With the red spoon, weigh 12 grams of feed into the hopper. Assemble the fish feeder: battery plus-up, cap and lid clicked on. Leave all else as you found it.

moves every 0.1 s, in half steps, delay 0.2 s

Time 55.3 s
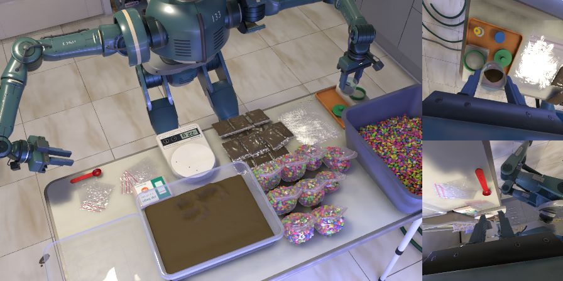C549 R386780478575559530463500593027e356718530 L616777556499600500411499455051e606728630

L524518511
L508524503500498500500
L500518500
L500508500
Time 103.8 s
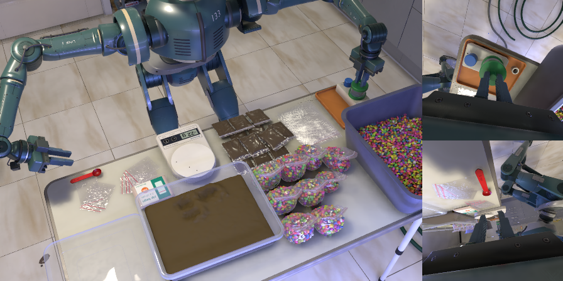C549 R386780478575559530463500593027e356718530 L628780560500600500556500417014e605728632

L502528501
L502532501
L500534500
L499534502
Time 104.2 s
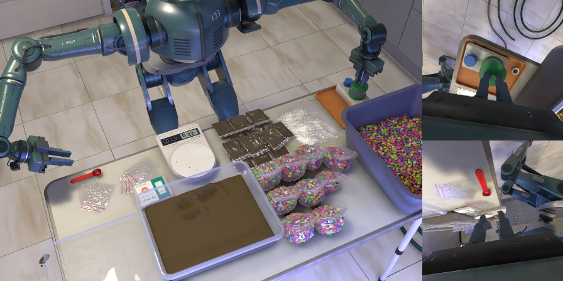C549 R386780478575559530463500593027e356718530 L628781560501600499556499417015e605728632

L502536501
L502538501
hold
L504506498500500500500
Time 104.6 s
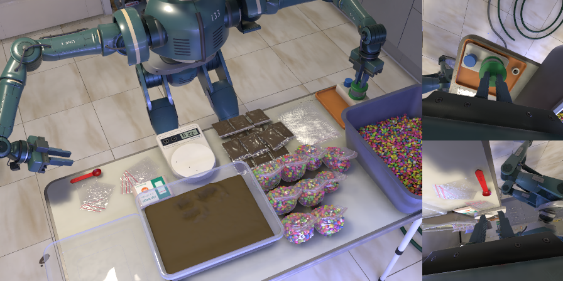C549 R386780478575559530463500593027e356718530 L628781560501600499556499417014e605728632

L503506500502500501500
hold
R500500500
hold
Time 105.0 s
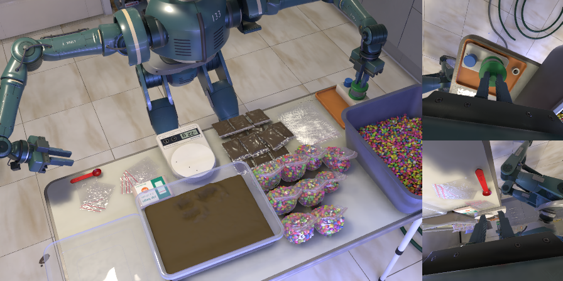C549 R386780478575559530463500593027e356718530 L628781560500600500556500417014e605728632

hold
L500502500
hold
hold
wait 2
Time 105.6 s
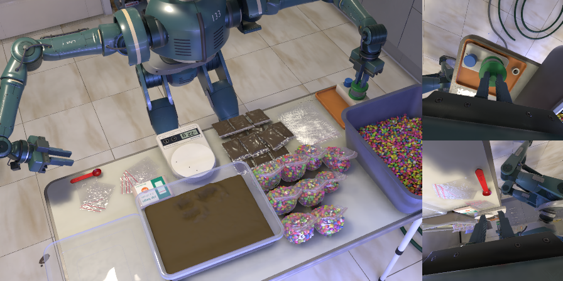C549 R386780478575559530463500593027e356718530 L628781560500600500556500417014e605728632

L500500500
hold
hold
hold
L500500500500500500510
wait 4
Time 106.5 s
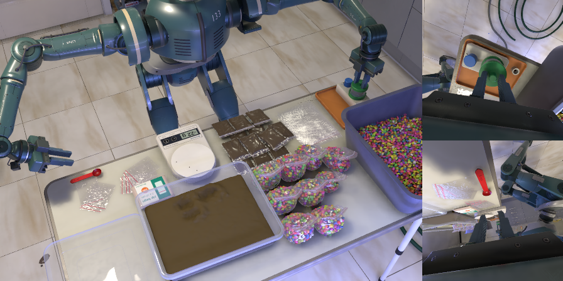C549 R386780478575559530463500593027e356718530 L628781560500600500556500417024e605728632

hold
L500498500500500500525
L500492500
L499480502
L498458503
L492438507
L478430519
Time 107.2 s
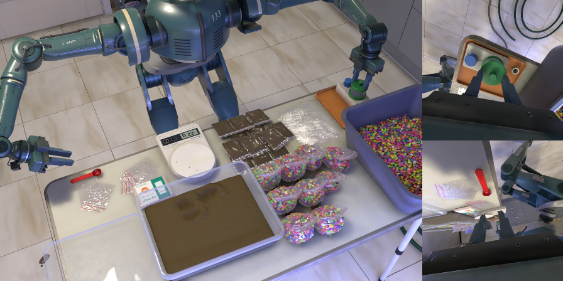C549 R386780478575559530463500593027e356718530 L628780560500600500556500417040e605728632

L469432531
L465440536
L469452531
L476468522
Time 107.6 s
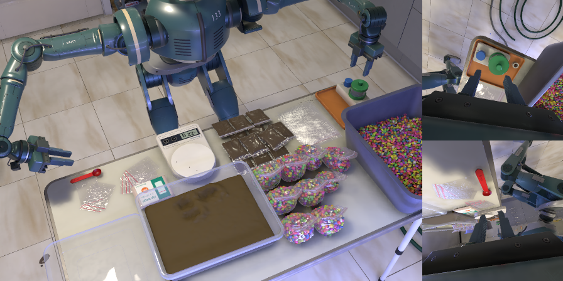C549 R386780478575559530463500593027e356718530 L623765564501600500556500417049e604726635

L485480513
hold
hold
hold
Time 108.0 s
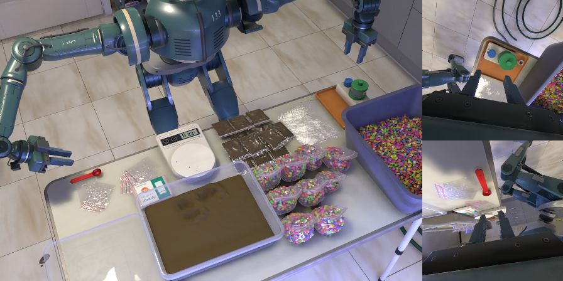C549 R386780478575559530463500593027e356718530 L618757570501600500556499417049e602725640

hold
hold
L500500500
hold
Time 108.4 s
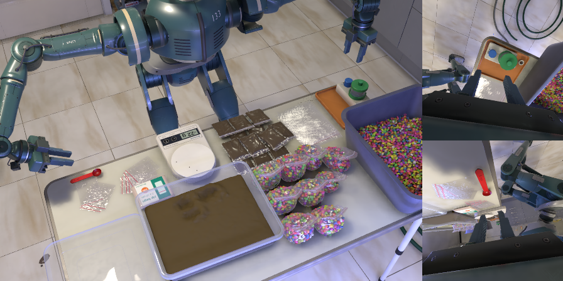C549 R386780478575559530463500593027e356718530 L618757570501600500556500417049e602724640

hold
hold
hold
hold
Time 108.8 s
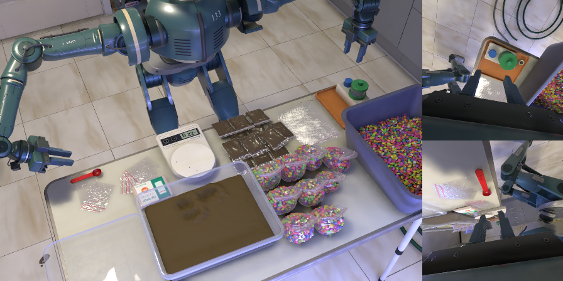C549 R386780478575559530463500593027e356718530 L618757570500600500556500417049e602725640

done
